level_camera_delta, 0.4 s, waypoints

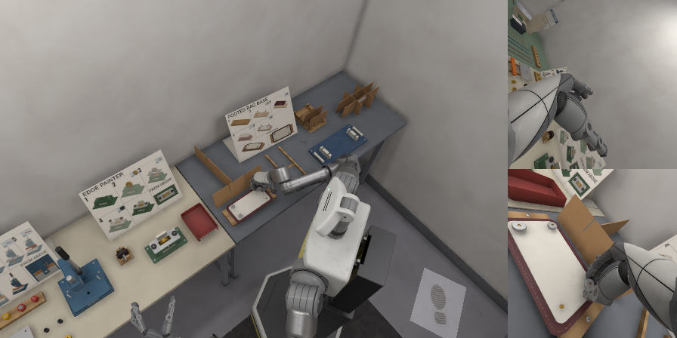R 99 1689 973, 1 100 2, -91 1 40, 23, tips 15 30 134, 26 68 135, 6 69 135, -11 47 60. L -271 1247 280, -19 -17 97, 98 -2 19, 104, tips 9 10 133, 25 -112 135, 7 -113 135, -11 -113 131. Base. Camera 1735, 4 84 54, 100 -4 0

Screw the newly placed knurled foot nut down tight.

R500500499498403500503t499500500i500503500m500501500r500497509 L500500501 B500500500
